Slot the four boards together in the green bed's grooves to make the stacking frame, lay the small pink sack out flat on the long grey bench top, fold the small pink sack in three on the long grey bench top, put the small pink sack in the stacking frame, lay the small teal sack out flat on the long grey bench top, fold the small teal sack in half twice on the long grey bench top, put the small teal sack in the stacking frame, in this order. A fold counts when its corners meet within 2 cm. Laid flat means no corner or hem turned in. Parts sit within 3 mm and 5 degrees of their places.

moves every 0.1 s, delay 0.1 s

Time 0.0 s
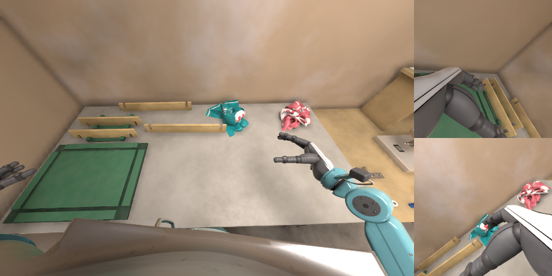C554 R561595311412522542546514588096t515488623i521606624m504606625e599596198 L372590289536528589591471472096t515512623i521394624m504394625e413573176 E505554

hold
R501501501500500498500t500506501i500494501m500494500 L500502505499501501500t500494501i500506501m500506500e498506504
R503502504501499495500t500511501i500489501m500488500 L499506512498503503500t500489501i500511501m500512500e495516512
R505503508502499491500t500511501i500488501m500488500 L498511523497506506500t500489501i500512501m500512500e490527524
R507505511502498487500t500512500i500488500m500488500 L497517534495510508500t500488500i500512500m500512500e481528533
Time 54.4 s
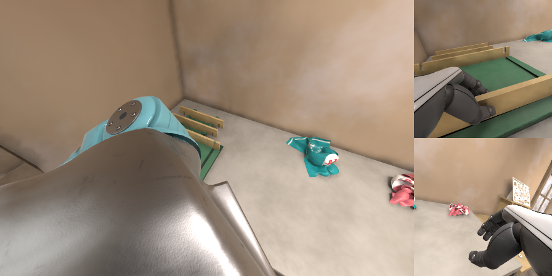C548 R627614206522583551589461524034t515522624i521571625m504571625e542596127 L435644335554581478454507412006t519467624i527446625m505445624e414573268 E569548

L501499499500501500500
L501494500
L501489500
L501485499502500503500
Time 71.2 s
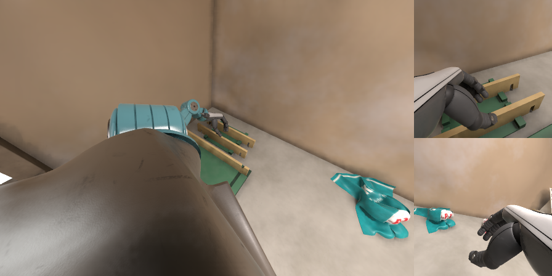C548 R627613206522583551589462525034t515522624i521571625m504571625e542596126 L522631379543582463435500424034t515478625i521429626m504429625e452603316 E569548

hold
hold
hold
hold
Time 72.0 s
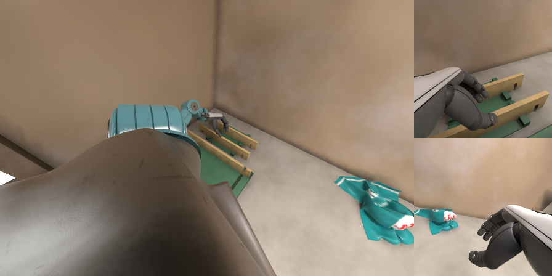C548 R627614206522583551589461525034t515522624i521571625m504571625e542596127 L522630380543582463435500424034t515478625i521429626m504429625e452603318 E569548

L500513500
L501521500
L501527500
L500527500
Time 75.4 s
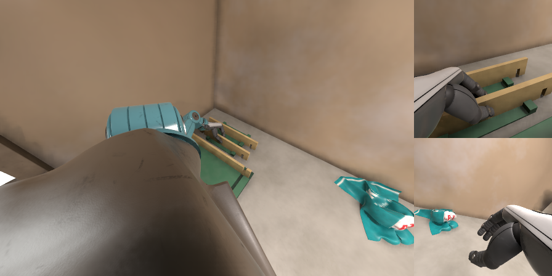C548 R627614206522583551589461525034t515522624i521571625m504571625e542596127 L522646380544582464436500424006t515466625i522445627m504445625e467610311 E569548

Le550501499
Le549496502
Le547491505
Le545487508
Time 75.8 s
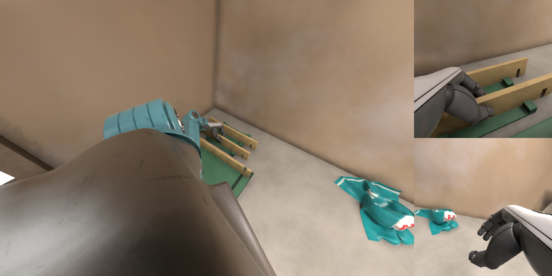C548 R627613206522583551589461524034t515522624i521571625m504571625e542596127 L522646380544582464436500423006t515466625i522445627m504445625e488611310 E569548

Le543484512
Le541481514
Le537477516
Le533474518
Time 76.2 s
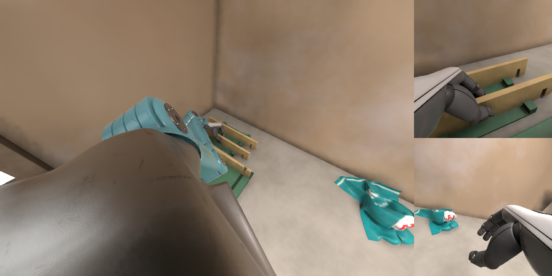C548 R627614206522583551589461525034t515522624i521571625m504571625e542596127 L522646380544582464436500423006t515466625i522445627m505445625e506604314 E569548

L500500501e530471521
Le526469523
Le522467524
L500499501e517466524
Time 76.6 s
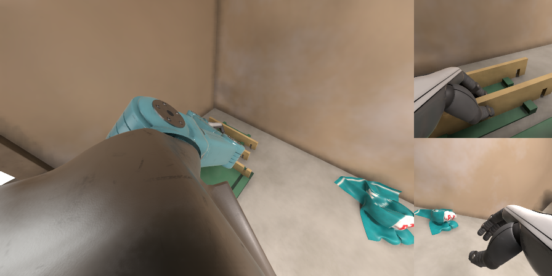C548 R627613206522583551589461524034t515522624i521571625m504571625e542596127 L522646380544582464436500423006t515466625i522445627m505445625e519593322 E569548

L501493500e512474516
L500484500e509484507
L499472500e509487503
L499461501e512484503
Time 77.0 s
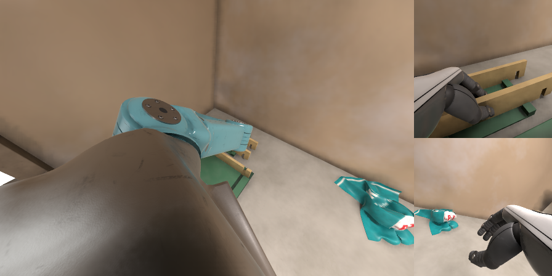C548 R627614206522583551589461525034t515522624i521571625m504571625e542596127 L522643379543582463436500424006t515466625i522445627m505445625e525582329 E569548

L497456500500499500500e513478506
L493458499500496500500e511478506
L484470497500491499500e506485504
L475485495500485499500e502494503
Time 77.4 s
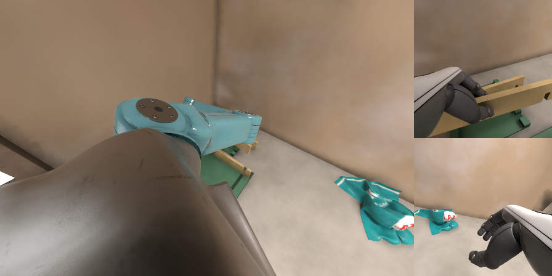C548 R627613206522583551589461524034t515522624i521571625m504571625e542596127 L521626379544583465438500422006t514466625i522446627m505444625e530574330 E569548

L469495494499482500500e499498503
L468499493499482500500e497499504
L468500493500482500500
L469501494500481500500t506467485m500511494
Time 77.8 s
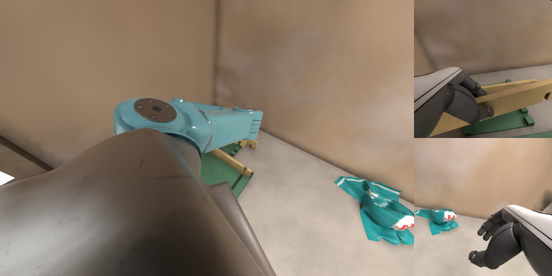C548 R627613206522583551589461525034t515522624i521571625m504571625e542596127 L511622378550583475455500411006t514466625i522446627m505444625e530572332 E569548

L469500494499481500500
L469500494499482500500
L469500494500482500500
L470500493500481501500e494496508
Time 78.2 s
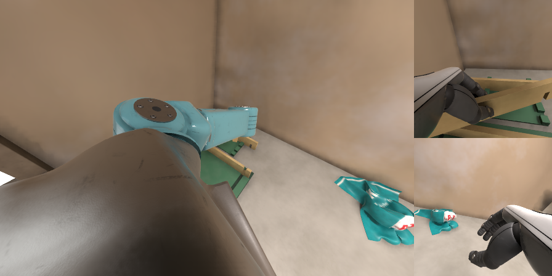C548 R627614206522583551589461525034t515522624i521571625m504571625e542596127 L498622375556582489481500402006t514466625i522446627m504444625e528572334 E569548

L470500493500481501500e493495510
L470500493499482500500e492497510
L469500494499482500500e491503506
L470500493500481500500
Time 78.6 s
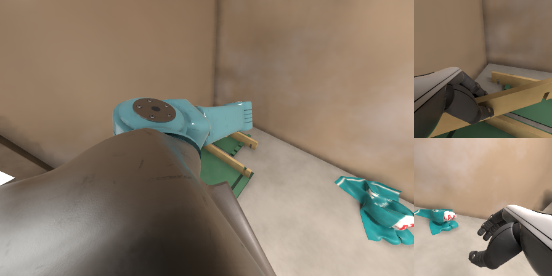C548 R627613206522583551589461525034t515522624i521571625m504571625e542596127 L483622373556582507512500401006t514466625i522446627m504444625e524571338 E569548

L470500493500481500500
L470500493500482500500
L470500494500482501500
L470500494499481500500
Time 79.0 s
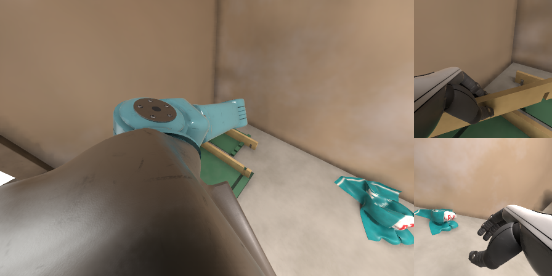C548 R627614206522583551589461525034t515522624i521571625m504571625e542596127 L472622371553582520536500407006t514466625i522446627m504444625e520571341 E569548

L471500494499481500500
L471500494500481500500e490492511
L471501494500482500500t507467485m501510495e489492511
L473503494500483501500e490494509
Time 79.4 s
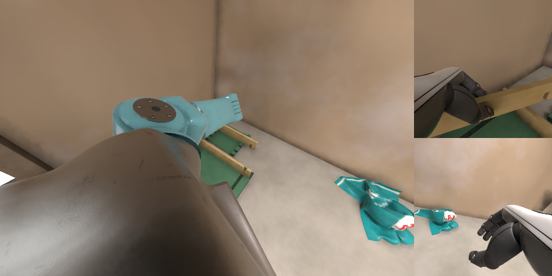C548 R627614206522583551589461525034t515522624i521571625m504571625e542596127 L457622369544582536563500422006t514466625i522446627m504444625e516569345 E569548

L481509495500488501500
L490514498500493500500
L496513500
L499509500
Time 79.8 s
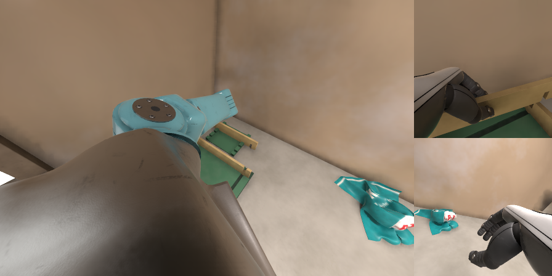C548 R627613206522583551589461525034t515522624i521571625m504571625e542596127 L449626367537582543576500435006t515466625i522446627m504444625e512568348 E569548

hold
L501501500
L500500500
hold
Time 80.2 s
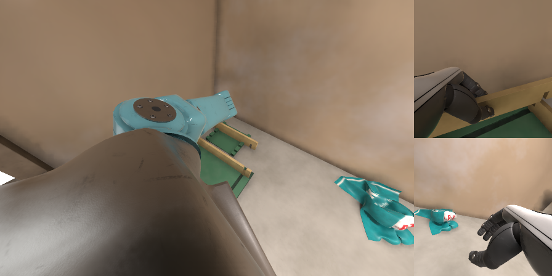C548 R627613206522583551589461525034t515522624i521571625m504571625e542596127 L448628367537582543576500435006t515466625i522446627m504444625e512569347 E569548

hold
L499500499500498500500
L499501498501496500500e504501497
L499503498502496501500e514520481
L499507498501497500500e521538463
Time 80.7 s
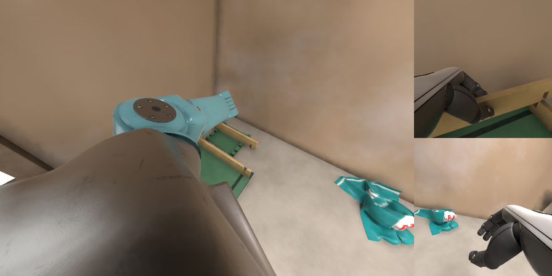C548 R627613206522583551589461525034t515522624i521571625m504571625e542596127 L448629367535582546578501438006t515466625i522446627m504444625e513570347 E569548

L500511498501498500500e515534466
L500512499e506519480
L500512500500499500500e503513487
L500510500e503512487
